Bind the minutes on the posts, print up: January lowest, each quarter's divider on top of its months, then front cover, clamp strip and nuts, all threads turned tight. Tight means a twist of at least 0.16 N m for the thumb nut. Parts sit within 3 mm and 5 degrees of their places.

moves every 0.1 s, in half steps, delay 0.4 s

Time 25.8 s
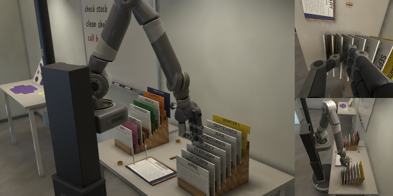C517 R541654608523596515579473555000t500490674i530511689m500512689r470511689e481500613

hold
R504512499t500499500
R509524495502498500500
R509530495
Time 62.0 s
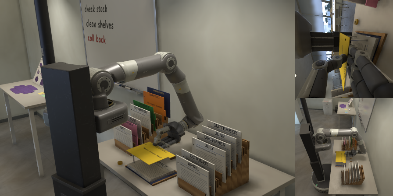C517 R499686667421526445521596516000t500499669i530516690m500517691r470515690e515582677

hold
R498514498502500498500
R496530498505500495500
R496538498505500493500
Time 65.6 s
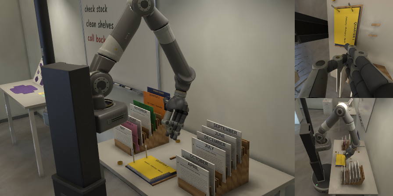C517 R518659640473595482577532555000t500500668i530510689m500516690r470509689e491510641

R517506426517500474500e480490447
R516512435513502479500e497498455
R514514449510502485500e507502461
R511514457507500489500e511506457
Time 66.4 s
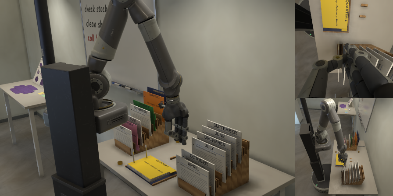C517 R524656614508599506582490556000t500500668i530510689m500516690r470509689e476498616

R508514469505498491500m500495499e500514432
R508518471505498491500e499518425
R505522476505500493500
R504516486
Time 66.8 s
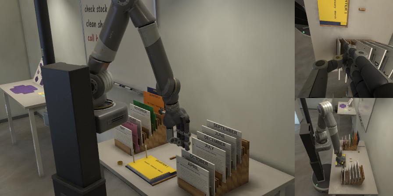C517 R526660606516598511581480555000t500500668i530510689m500516690r470509689e479500604

R503504494502500498500
hold
R500500502
hold
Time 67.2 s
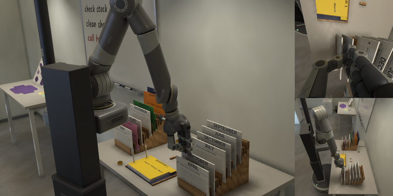C517 R528665599522596515579473555000t500500668i530510689m500516690r470509689e479504588

Rt500496503
Rt500490505
hold
Rt500490505
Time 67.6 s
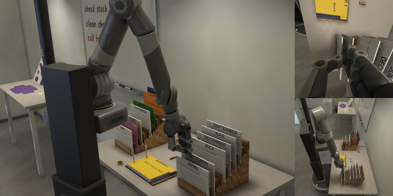C517 R528665599523596516579472555000t500500668i530510689m500516690r470509689e479505585

Rt500490504
Rt500491503
Rt500493502
hold
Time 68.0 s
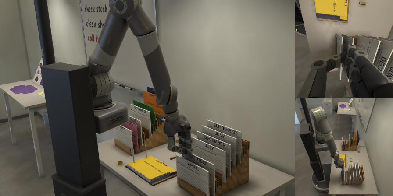C517 R528665599523596516579472555000t500492672i530510689m500511689r470509689e479505585

hold
hold
R504512499
R509524495498498500500
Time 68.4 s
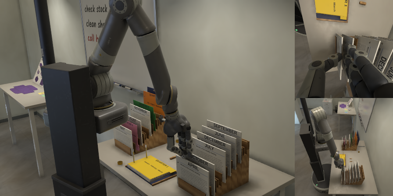C517 R528665599523596516579472555001t500484675i530510689m500508689r470509689e479505585

R509530495
R506530499500498500500
R502528498
R498528498
R496528498500502500500
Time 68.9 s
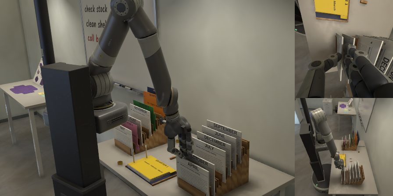C517 R529667598523596515579473555003t500482676i530510689m500508689r470509689e481508582

R495524495500504500500
R494514497
hold
hold
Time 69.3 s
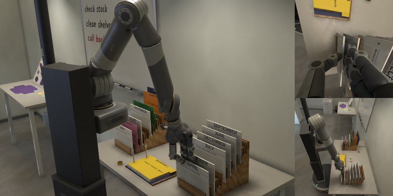C517 R530674598522596516578473556003t500482676i530510689m500508689r470509689e485514573

Rt500512497
Rt500513496
Rt500513496
Rt500514494
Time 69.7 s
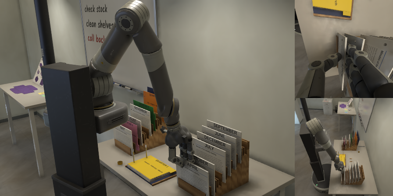C517 R529677597523596515579473555006t500482676i530510689m500511689r470509689e485518567

Rt500514494m500499500
Rm500498500
Ri500498500m500497499r500496499
hold
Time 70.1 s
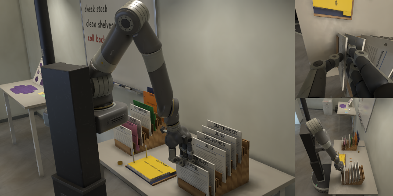C517 R529677597522596515579473555001t500488675i530510689m500513690r470510689e485518567

hold
R500478500m500490498
R500456500
R500434502
R500422502i500497499m500493498
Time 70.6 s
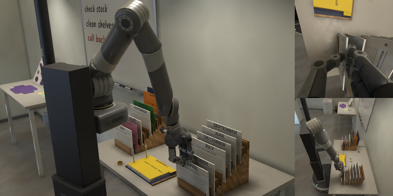C517 R529677597522596515579473555002t500490674i530511689m500514690r470511689e485518567

R497436508498500502500
R492464517495500507500i500496499e488470581
R491482523495500509500e500484566
R491486523493500509500e500488564
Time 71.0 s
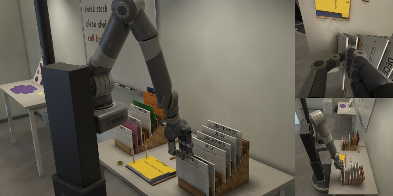C517 R529667597522596515579473555000t500490675i530512689m500512690r470511689e482509580

R489486525493500509500e497490560
R487486527493500511500e495492556
R486490531490500513500e495494554
R486490535490500513500
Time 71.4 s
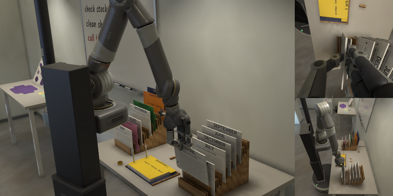C517 R527659601518598512580479555000t500489675i530512689m500512689r470511689e477500599

R483490536490500513500
R481490540488500517500e494500546
R475490553485502522500e498502546
R472488565483502526500e504504553
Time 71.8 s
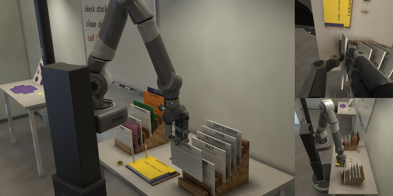C517 R524656606510599507582487556000t500489675i530512689m500512689r470511689e476498611

R469488569480500528500e509510558
R467492569478500528500e519516559
R470496565480500530500e529522558
R472500563480500530500e537530559
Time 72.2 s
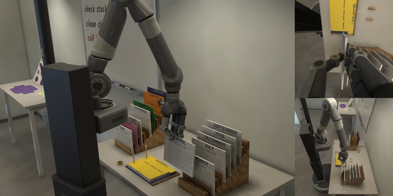C517 R519654618495600497582506556000t500489675i530512689m500512689r470511689e475498622

R474504563480500530500
R477508560480500530500
R479514556480500530500
R480520552480500530500
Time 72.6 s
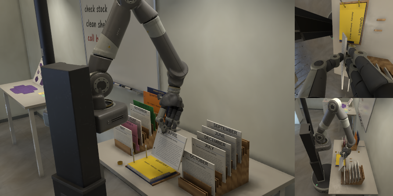C517 R511652632474595481578532553000t500489675i530512689m500512689r470511689e479501635

R482524548480502530500
R484526544480502530500
R487530541480500530500
R487536539480500530500
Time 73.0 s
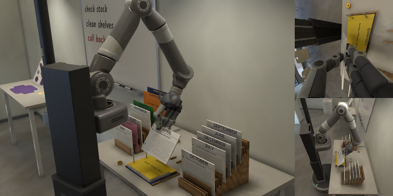C517 R506654645454582467568557546000t500489675i530512689m500512689r470512689e489511648

R487540537480500530500
R488544535480500530500
R488548533480502530500
R488552531480502528500
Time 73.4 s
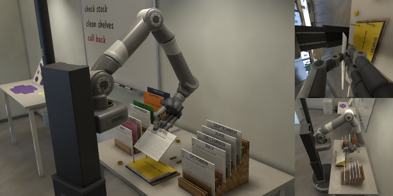C517 R502660654437563456553577536000t500489675i530512689m500512689r470512689e500528662

R491558527483500524500
R491556523488500519500
R494544513493500511500
R498530504495500505500
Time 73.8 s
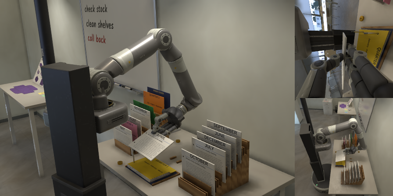C517 R500668661426543449536590524000t500489675i530512689m500512689r470512689e510552672

hold
R500502500
hold
hold
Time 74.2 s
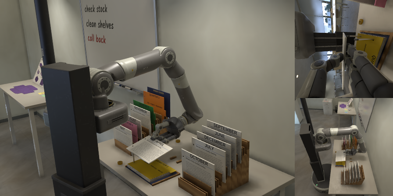C517 R498680666421526445521597514000t500489675i530512689m500512689r470512690e514575677

hold
Rt500511495m500487497
Rt500513493
Rm500488497
Rm500490498
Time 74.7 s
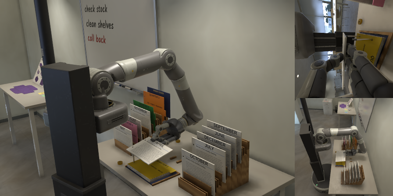C517 R498681666420525445521597514000t500489675i530512689m500512689r470512690e514577677

hold
hold
hold
hold
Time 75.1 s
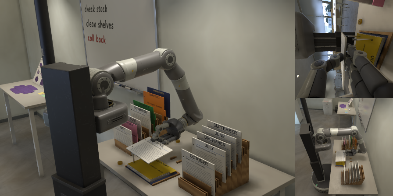C517 R498681666420525445521597514000t500489674i530511689m500511689r470512690e514577677

hold
R500508500496500503500
R500516502493498507500
R500520502493496509500
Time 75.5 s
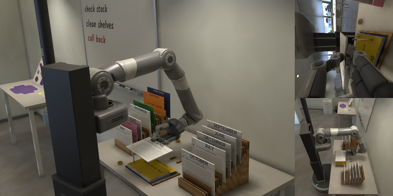C517 R498681666420525445521597514000t500490674i530511689m500511689r470512690e514577677

R498520502493496507500
R498518500
R500516500
R502512502
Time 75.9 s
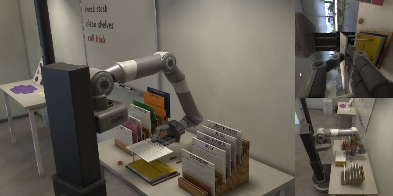C517 R498684666420521444518598511000t500490674i530511689m500512689r470512690e514581677

R504508502
R504506502
R500506500
hold
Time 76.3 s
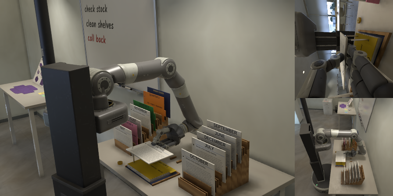C517 R498688666421518442515598509000t500490674i530511689m500512689r470513690e514589678

hold
R500500500
hold
R500502500
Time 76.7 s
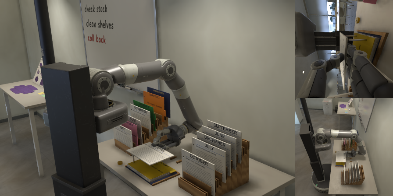C517 R498689667421518442515598509000t500490674i530511689m500512689r470513690e514591678

R500514498500500498500
R498528498503500494500
R498536500503500492500
R500538500503500492500
R498536500505500493500
R500528498505500495500
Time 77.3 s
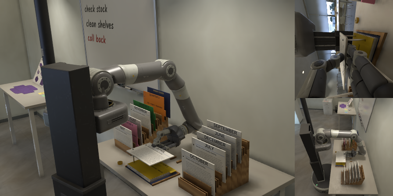C517 R498690667421518442516598509000t500490674i530511689m500512689r470512690e514592678

R500516500502500496500
hold
hold
hold
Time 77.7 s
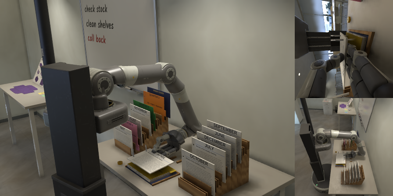C517 R498699667422524443521597513000t500490674i530511689m500512689r470513690e514595678

R517498496t500507497m500494498
R533498494
R545500493
R549500494
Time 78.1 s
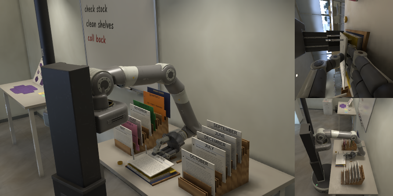C517 R498701667422526443523596514000t500490674i530511689m500512689r470513690e514596678

R549498494
R543496493500500498500m500495499
R531486494503500494500
R521472496507500491500
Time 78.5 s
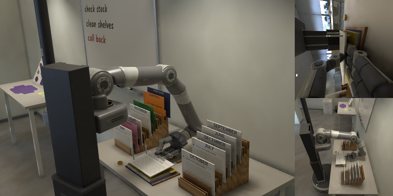C517 R503701666422526443523596514000t500490674i530511689m500512689r470513690e515598676

R505454505512500485500
R491440511515498480500
R476430517515498478500
R467426522515500478500
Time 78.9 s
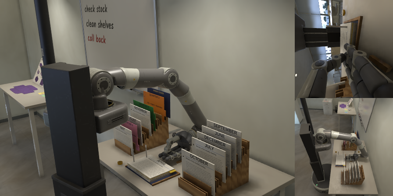C517 R512700665422528443524596514000t500494672i530509689m500510689r470508689e516600674

R465424526517500478500
R462420528517500478500
R460418527517500478500
R458418529517500478500
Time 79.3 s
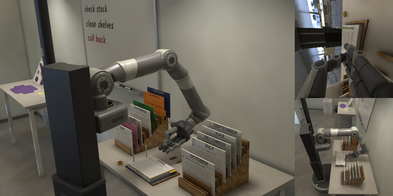C517 R511688667428545447538589524000t500494672i530509689m500510689r470507688e515574675

R456420529517500478500
R456424529517500478500
R454430533517500478500
R451438534517500476500
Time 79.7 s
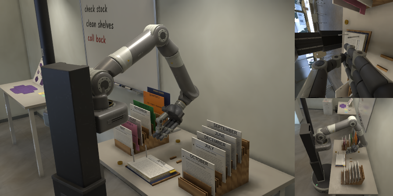C517 R504673672436561453551579534000t500494672i530508689m500510689r470507688e505543672

R449448536517500476500
R445456540519500476500
R442466543519500474500
R442478545519502474500
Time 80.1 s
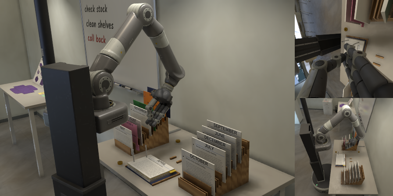C517 R493655680451579463565561545000t500494672i530508689m500510689r470507688e487519665

R440490547519502474500
R440502547519500476500
R440514549519500476500
R439524551519500474500
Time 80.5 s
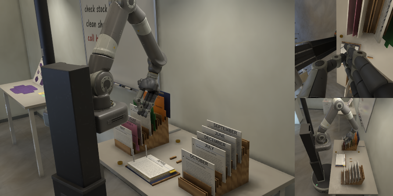C517 R482645689468592476575540552000t500494672i530508689m500510689r470507688e468504656

R440530549517500476500
R442534547517500478500
R446536546517500478500e460510533
R449534542517500480500e461514536
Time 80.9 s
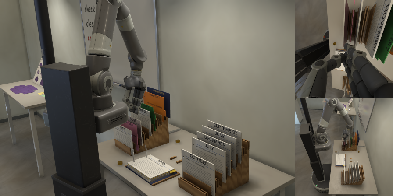C517 R470645698485598488581520555000t500494672i530508689m500510689r470507688e456499651

R451534538514500482500e453518539
R455536537514500482500e438522543
R459538537514500482500e426528543
R466534528510500487500e425528537
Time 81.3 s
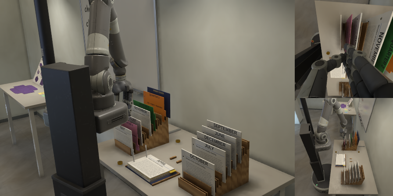C517 R456653711505600502582495557000t500494672i530508689m500510689r470507688e446500657

R480528518507500491500e434524526
R493516509e458514513
Re483506504
hold
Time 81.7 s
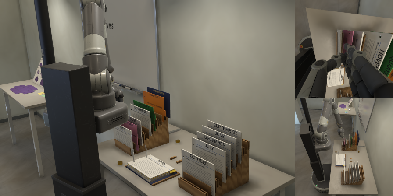C517 R447660719517598511581480556000t500494672i530508689m500510689r470507688e434505667

hold
Rt500493503
Rt500494502
hold
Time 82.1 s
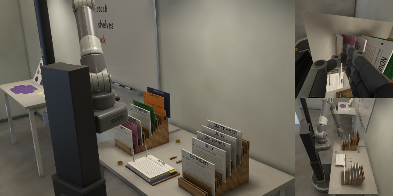C517 R443665723522596515579473555000t500494672i530508689m500510689r470507688e424508670

Rt500495501
Rt500495501
Rt500495501
Rt500495501
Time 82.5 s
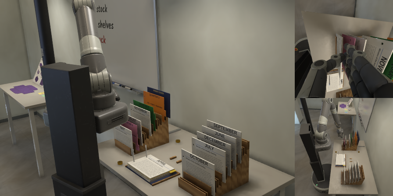C517 R443665722522596515579473555000t500491674i530508689m500508689r470507688e424508670

Rt500495501
Rt500495501
hold
hold
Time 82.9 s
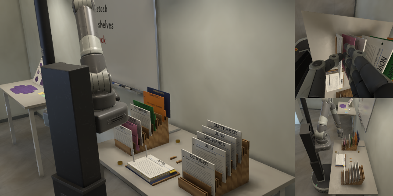C517 R443665722522596515579473555000t500485675i530508689m500506688r470507688e424508670

hold
hold
hold
hold
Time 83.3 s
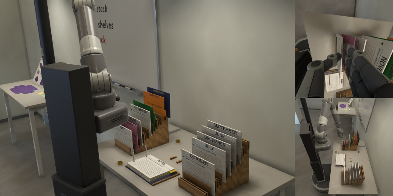C517 R443665722522596515579473555002t500480676i530508689m500506688r470507688e424508670

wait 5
R506512497500498500500
R511524495500496498500
R508530497500496498500
R504530499
R502530498
R500530498
R496528498500502500500
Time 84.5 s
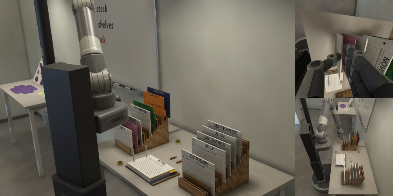C517 R444667722523596516578472556003t500480676i530508689m500506688r470507688e423510672

R495524495500504500500
hold
R498502498502502500500
hold
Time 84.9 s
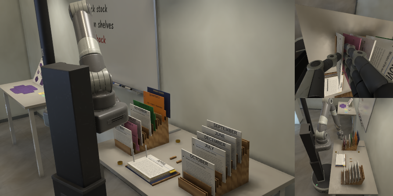C517 R445673722523596516578472556003t500480676i530508689m500506688r470507688e417515678

hold
Rt500511498
Rt500513497
Rt500512497
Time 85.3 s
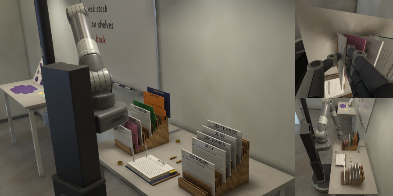C517 R444677721523596516579472554004t500480676i530508689m500507688r470508688e414518679

Rt500514495
Rt500514494
Rm500496499r500497499
Rt500511495i500497499m500494499r500495499
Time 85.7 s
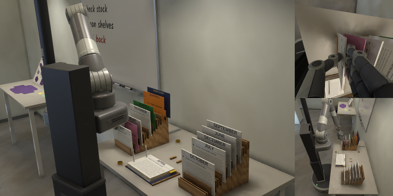C517 R444677721523596516579472554000t500484675i530508689m500507688r470508689e414518679

Ri500496499
Rm500492498
hold
hold
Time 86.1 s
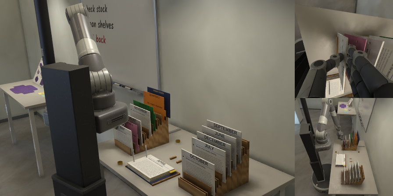C517 R444677721523596516579472554000t500489675i530511689m500510689r470510689e414518679

R502480500500500500500
R502454500
R502428500
R504416497
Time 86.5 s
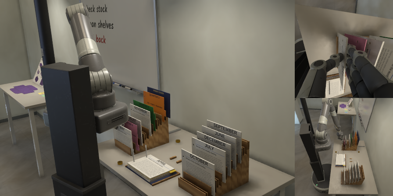C517 R444677721523596516579472555000t500489675i530510689m500510689r470511689e414518679

R519432480495500507500
R533460462488500515500e588464456
R544474453486500518500e581476464
R545482449485500520500e573482467
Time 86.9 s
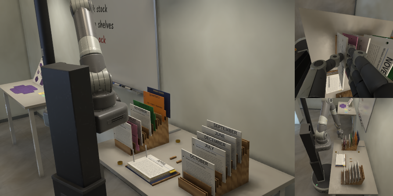C517 R444668721523596516579472555000t500488675i530510689m500510689r470511689e421511673

R545486447485500520500e564488472
R547490443483500522500e555492477
R551490442483502522500e547496480
R554490438483502524500e546500484
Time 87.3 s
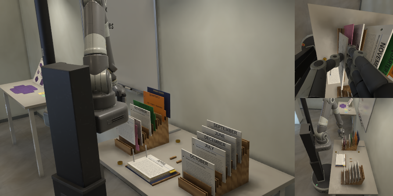C517 R452657713512599509581485556000t500489675i530511689m500510689r470510689e437502661

R556490436483500526500
R558492435481500526500
R558494435481500524500
R558494439481500526500
